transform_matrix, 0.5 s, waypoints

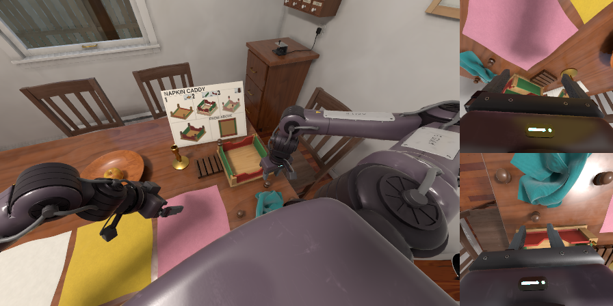R 293 -364 102, 0 0 -100, 22 97 0, 44. L 388 29 184, 17 -39 -91, 92 39 0, 110. Base. Head -33 52. Camera 115 -43 672, 51 -33 -79, -54 -84 0
right matrix: -0.975 0.223 0.002 0.293 0.223 0.975 0.003 -0.364 -0.002 0.003 -1.000 0.102; gripper: 0.044
left matrix: -0.354 0.920 0.166 0.388 0.835 0.391 -0.387 0.029 -0.422 0.002 -0.907 0.184; gripper: 0.110
base: 0.000 0.000 0.000
head: -0.576 0.908

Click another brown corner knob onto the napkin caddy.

right matrix: -0.975 0.221 0.001 0.295 0.221 0.975 0.002 -0.366 0.000 0.002 -1.000 0.015
left matrix: -0.354 0.921 0.165 0.388 0.835 0.391 -0.388 0.029 -0.421 0.000 -0.907 0.184
